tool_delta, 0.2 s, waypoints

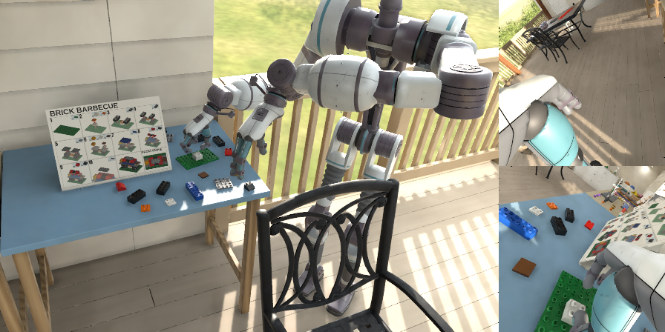R -162 978 1554, -4 100 -3, -83 -4 -56, 24, tips 24 27 134, 26 87 135, 9 55 81. L 47 676 1041, 0 100 0, 54 0 84, 119, tips 21 13 152, 30 -130 154, 6 -130 154. Base. Camera 1803, 4 56 83, 100 -7 0

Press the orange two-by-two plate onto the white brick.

R573616487500504516505t500497499i499505500m500499510 L500500501500500500500 B500500500
